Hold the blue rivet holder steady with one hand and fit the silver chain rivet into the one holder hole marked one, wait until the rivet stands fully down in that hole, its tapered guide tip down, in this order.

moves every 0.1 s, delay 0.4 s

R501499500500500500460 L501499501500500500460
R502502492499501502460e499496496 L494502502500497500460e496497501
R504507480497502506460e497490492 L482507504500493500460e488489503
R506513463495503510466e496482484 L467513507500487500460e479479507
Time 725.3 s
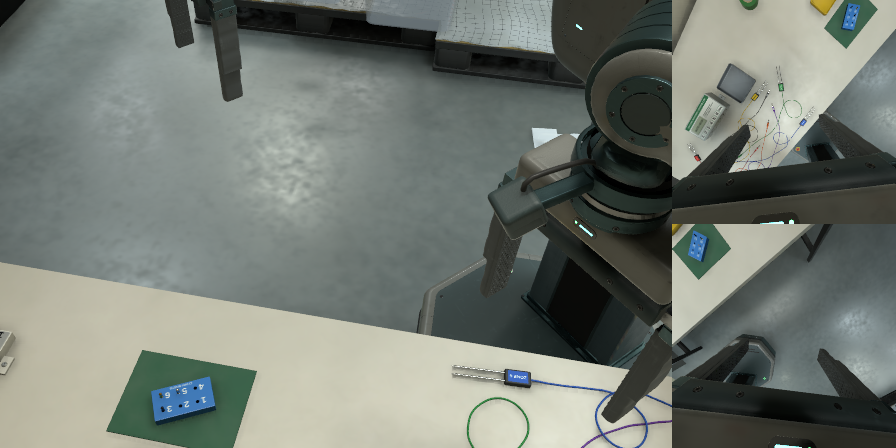C549 R458633431500600500444500583128e463599508 L544622320500600500444500583128e612586280

R507518449494504514500e494480474 L454518510500482500460e469474511
R508521440493505516500e493488463 L446522511500479501461e458483515
R509523436492505518500 L442524511499478501500e452496517
R510525435491505518500 L441526512500477501500e450504519
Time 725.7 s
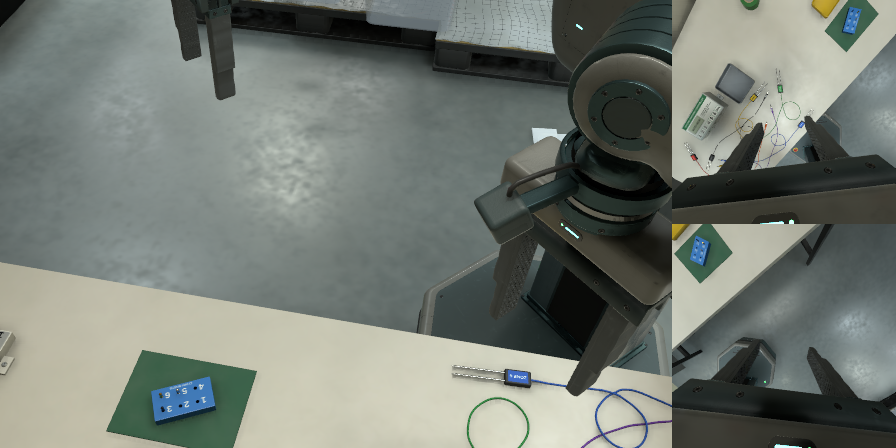C549 R459635427497600499446499584073e463598508 L541623320500600500441500581061e611584280

R510525434490505518500 L441527513500477501500e449510521
R510526435490505518500 L443528513500477501500e450512523
R510526436491505518500 L443528513499477501500
R510527437491506518500 L443529512499477501500
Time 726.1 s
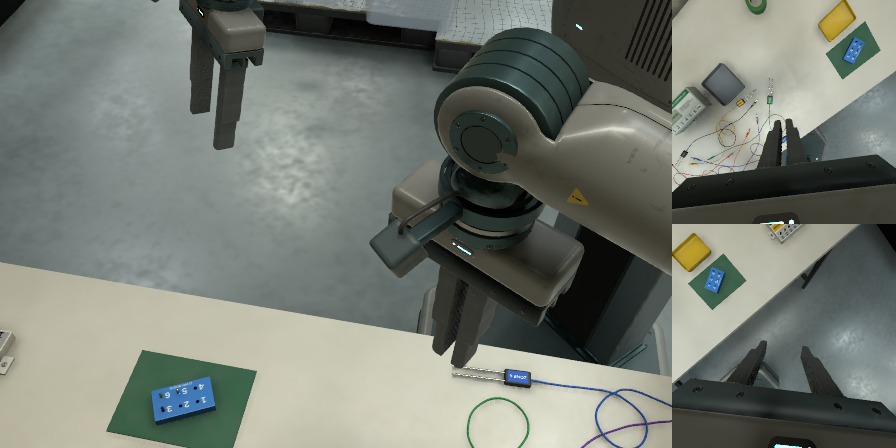C549 R461643405476597491452496587064e461594492 L520632324501600500422501562008e595579286

R510529438491506518500 L443530512499477502500
R510530438491506518500 L444532512500477502500
R510531439491505519500e518513433 L445533512500477502500
R510532441491505519500e521499431 L446534512500477501500
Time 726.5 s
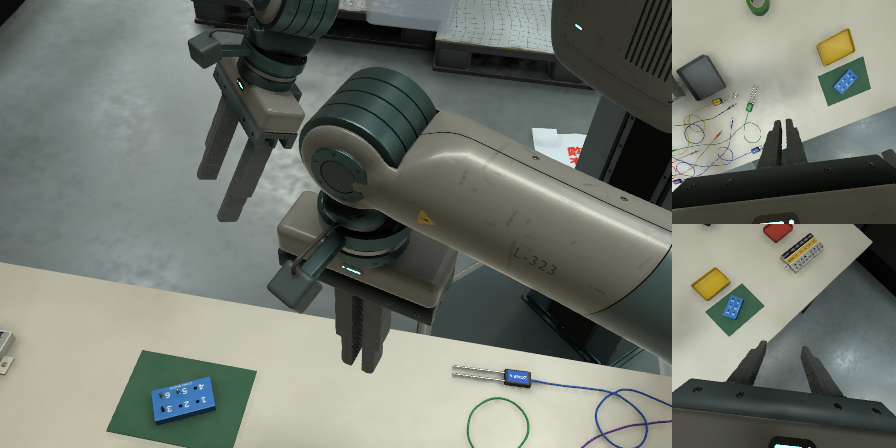C549 R464651386459590485457496590064e461599477 L503640327501600500409501542008e582581292

R510534443491505519500e525491429 L446535512499477501500
R509533449491505517500e528494433 L448538512499476501500
R507531457492504515500e529495440 L449540512499476502500
R505525467494503512500e526496452 L454539511499478502500
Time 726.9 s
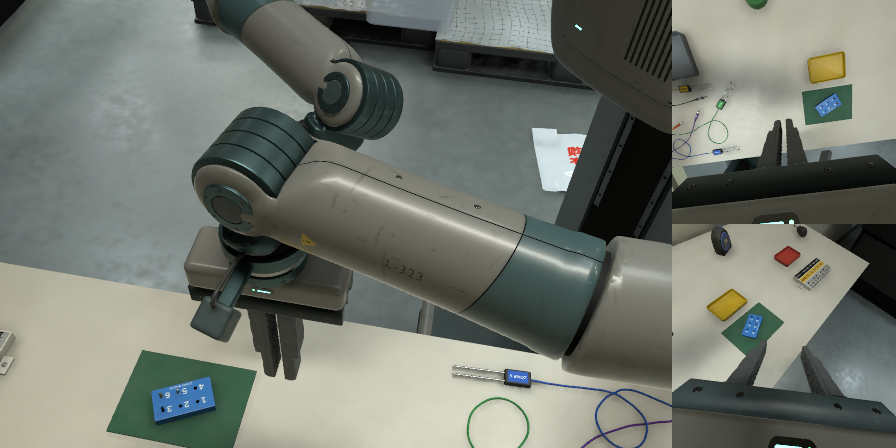C549 R467663363438576480465496594064e467606450 L482652331501600501401501514008e563588305

R504518477496502508500e521498465 L461535509499481502500
R503511487497501505500e514499478 L471528508499485501500
Re507502490 L480521506499489501500
L489513504
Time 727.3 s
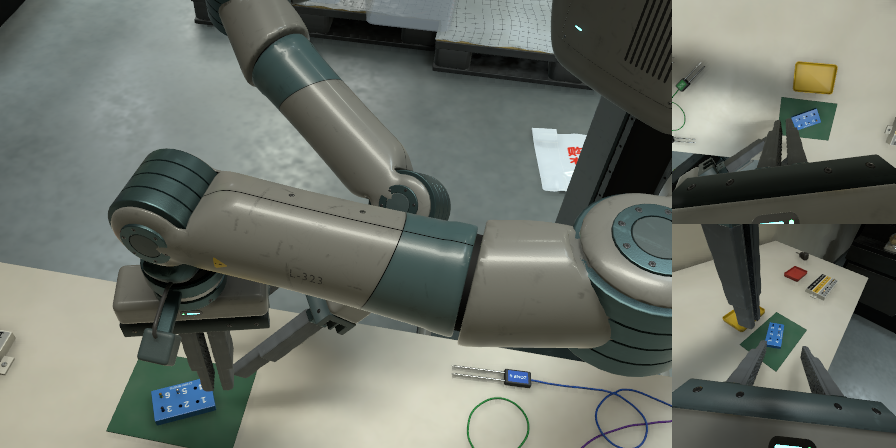C549 R470673349425563478470499595064e474604433 L467664334501600501401501490008e552593316

hold
L499501501500499501500
L501500501
hold
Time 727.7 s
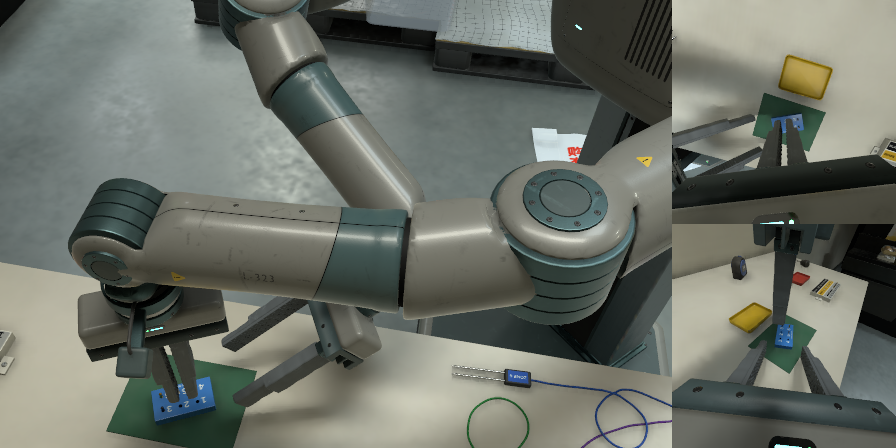C549 R470677344421557477472500596064e480603424 L457673336501600500404501473008e542599330

hold
hold
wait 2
L502498501
R501498501
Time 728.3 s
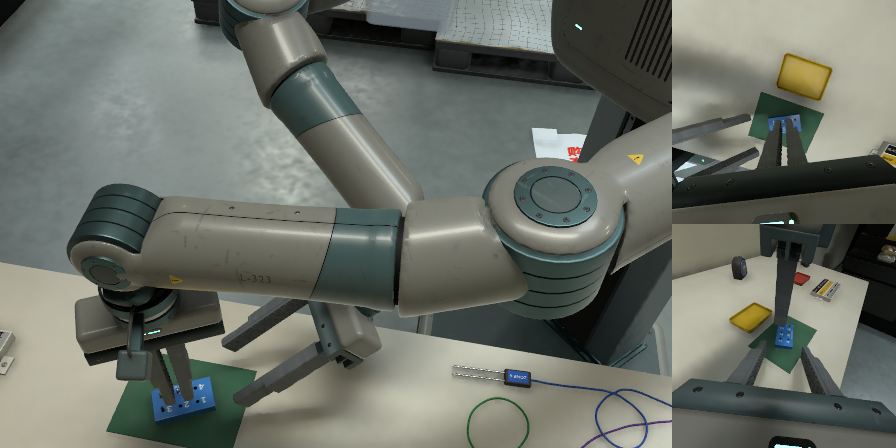C549 R470677344421557477472500596064e480603424 L456674336500600500404500472008e541600332

hold
L502498501
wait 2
R500500500
R495504499
R489508497
R482513496
R478515495
R481514496
R486510497
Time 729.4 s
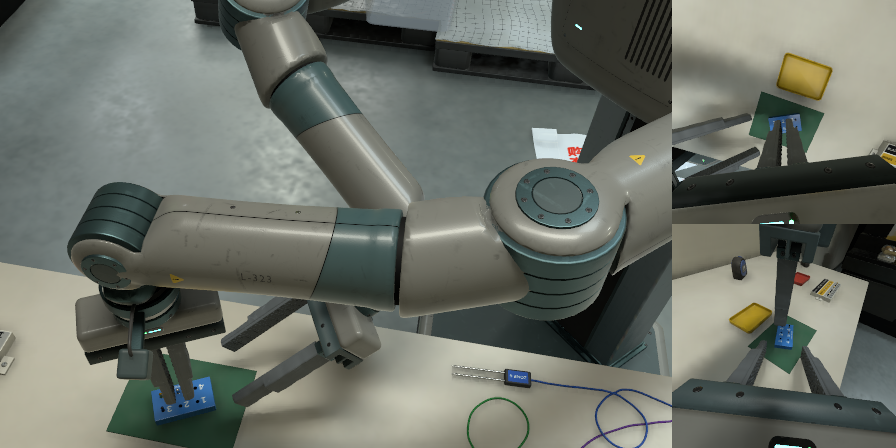C549 R470677344421557477472500596064e480603424 L456674336500600500404500472008e541600332

hold
hold
R500499500
hold
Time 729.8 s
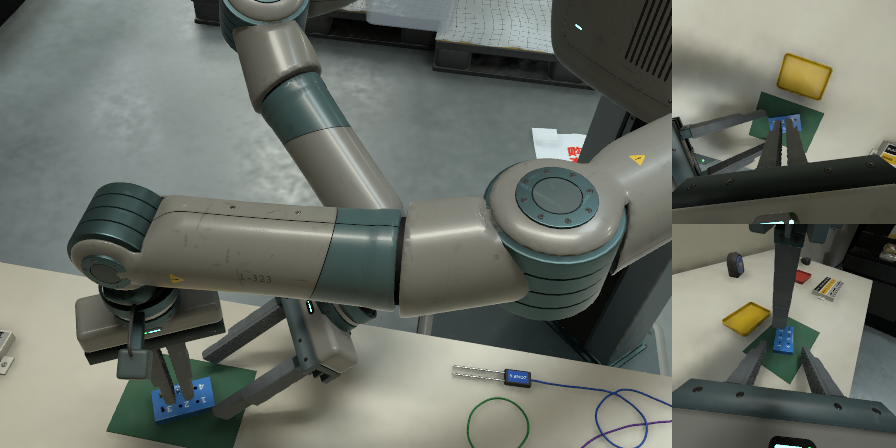C549 R463683342421557477472500596064e480606425 L456674336500600500404500472008e541600332

R501499500500500500460
R501499500500500500460
R501499501500500500460
hold
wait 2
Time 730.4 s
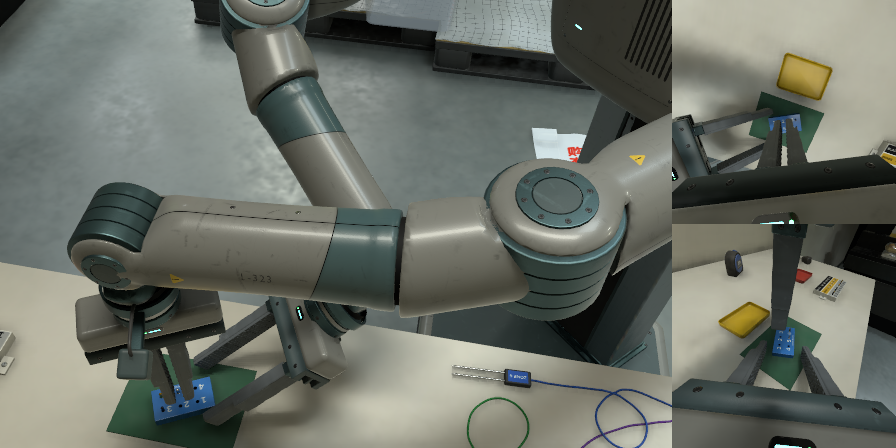C549 R461684342421557477472500596064e480606425 L456674336500600500404500472008e541600331

R501499500500500500460
hold
hold
hold
hold
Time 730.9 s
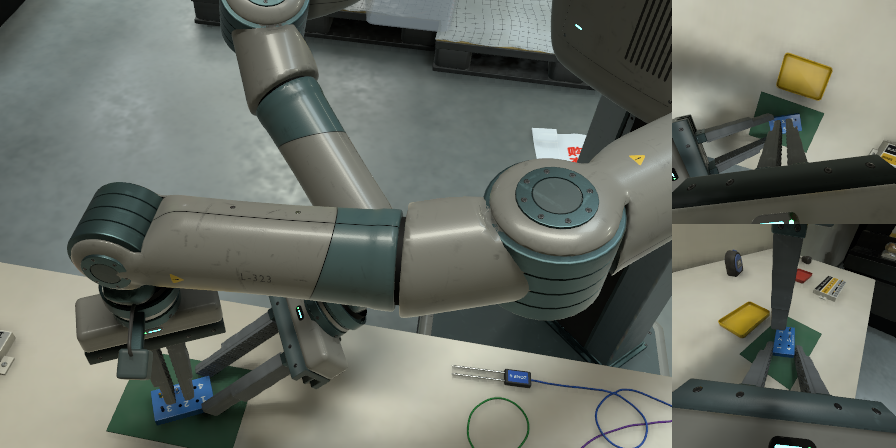C549 R461684342421557477472500596039e480606425 L456674336500600500404500472008e541600332

hold
L498503508
L495508515500499500500
L493513520
L493516519
L496516513
L499514507
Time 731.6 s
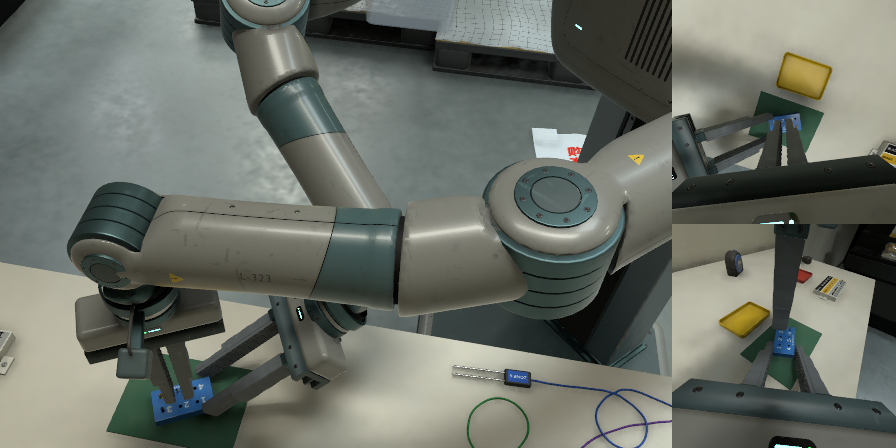C549 R461684341421557477472500596039e480606425 L455675338500600500404500472008e540601333

L501512502
L501510501
hold
hold
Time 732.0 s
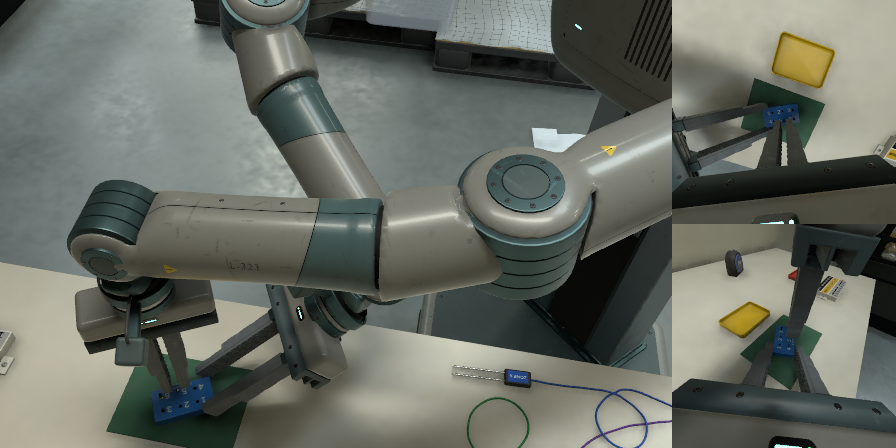C549 R461684342422557477472500596039e480606425 L453680343500600500404500471008e538603338

L502499500
L502499500500499500492
hold
hold
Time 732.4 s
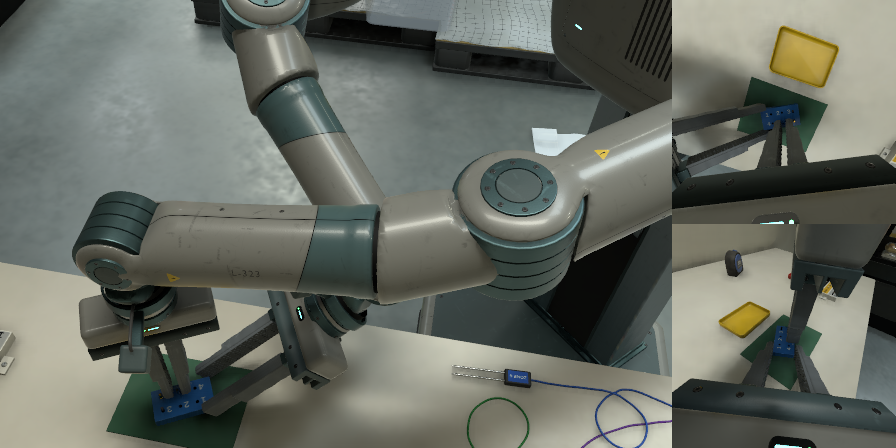C549 R461684342421557477472500596039e480606425 L453683343500600500404500471008e538605340

hold
L502496501
L502493501
L502490501
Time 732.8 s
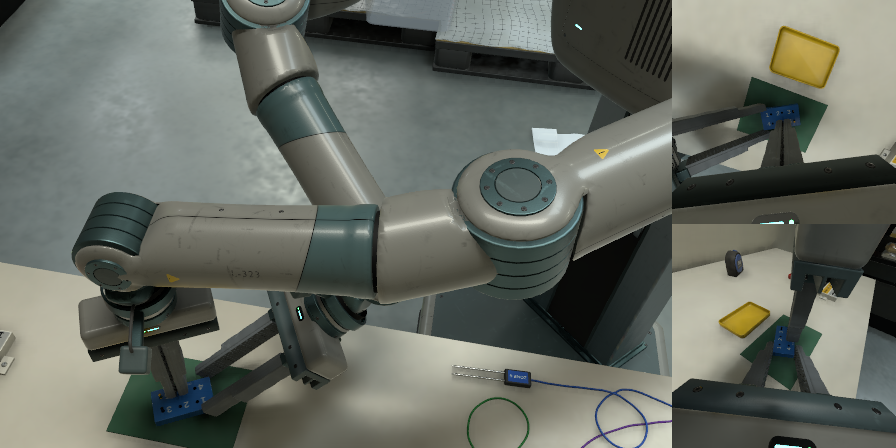C549 R461684342422557477472500596039e480606425 L453683343500600500405500470002e538606340

L503490500
L508491498
L514494495
L518497493
L519499492
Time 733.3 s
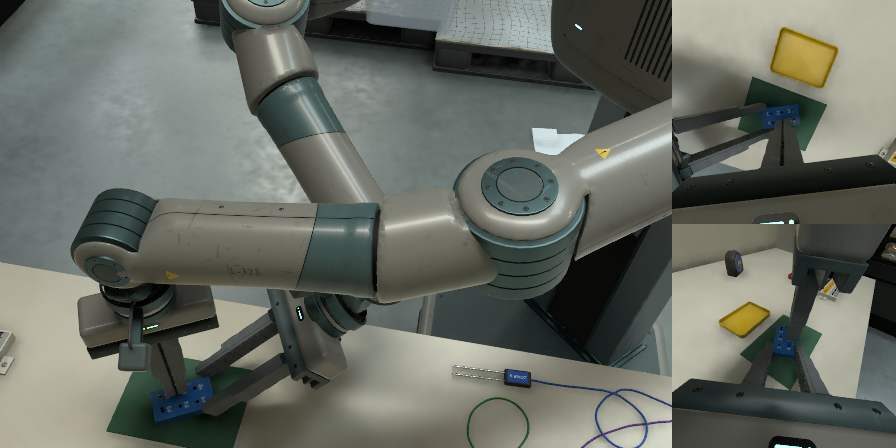C549 R461684342421557477472500596039e480606425 L453682343500600500405500470002e538604339

L514501495
L508502498
L504502501500500500500
hold
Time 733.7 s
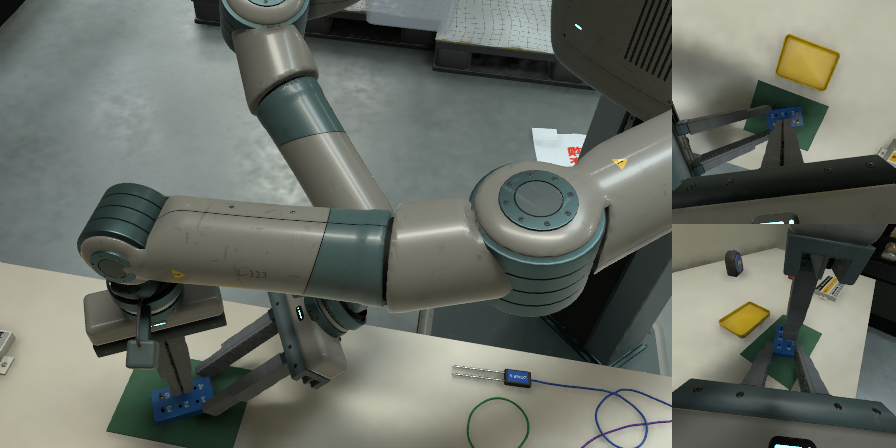C549 R461684342422557477472500596039e480606425 L456680341500600500405500470002e541604334

hold
L501499500
hold
hold
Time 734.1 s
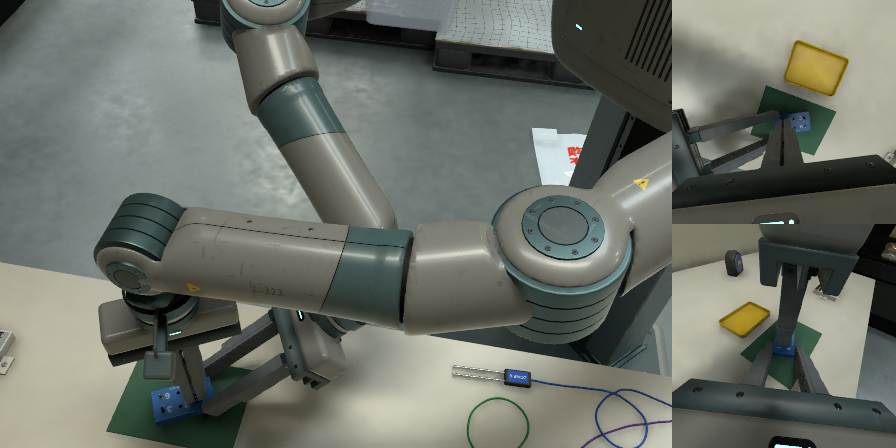C549 R461684342421557477472500596039e480606425 L459681340500600500405500470002e543605329

hold
hold
L501500500
L501501500
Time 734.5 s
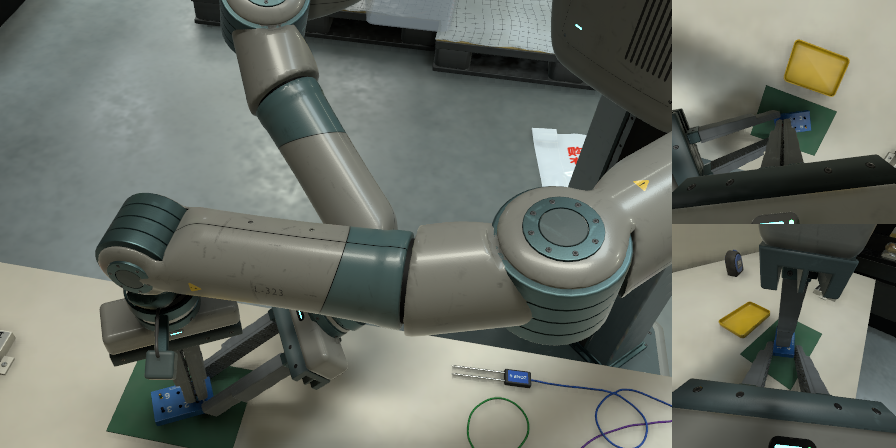C549 R461684342421557477472500596039e480606425 L459681340500600500405500470002e544605329

L501503500
L501503501
L501504501
L502503501
L502503500
hold
